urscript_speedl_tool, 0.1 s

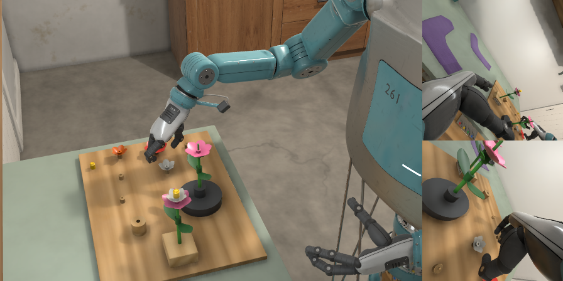R -125 858 1048, -17 97 15, -65 0 -76, 34, tips 15 13 109, 15 80 111, 6 43 74. L 206 744 699, -68 -2 73, 68 -40 62, 96, tips 15 12 123, 21 -106 124, 4 -106 125. Camera 924, -1 62 79, 100 1 0

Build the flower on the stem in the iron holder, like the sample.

speedl(in_tool([0.002, -0.005, 0.020, 0.00, 0.00, 0.00]), a=5) # right
rq_move(166) # right
set_thumb([0.000, 0.000, 0.000]) # right
set_index([0.000, 0.000, 0.000]) # right
set_middle([0.000, 0.000, 0.000]) # right
speedl(in_tool([0.000, 0.000, 0.000, 0.00, 0.00, 0.00]), a=5) # left
rq_move(0) # left
set_thumb([0.000, 0.000, 0.000]) # left
set_index([0.000, 0.000, 0.000]) # left
set_middle([0.000, 0.000, 0.000]) # left
